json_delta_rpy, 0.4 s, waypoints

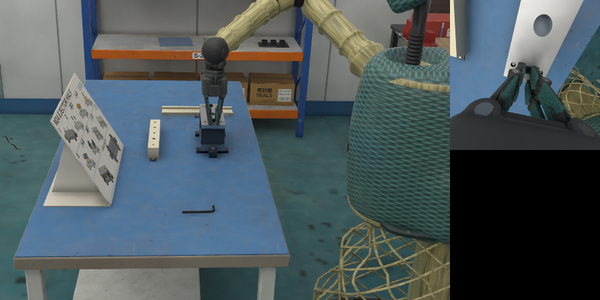R 639 -155 132, 0 0 -100, -97 -25 0, 12. Base. Camera 320 1801 922, 13 -90 -42, -99 -16 3

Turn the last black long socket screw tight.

{"arm": {"position": {"x": 11.8, "y": -2.5, "z": -0.3}, "rotation": {"roll": 0.2, "pitch": -0.3, "yaw": -49.9}, "grip": 0.00}, "base": {"forward": 0.0, "left": 0.1, "turn_left": 0.0}}
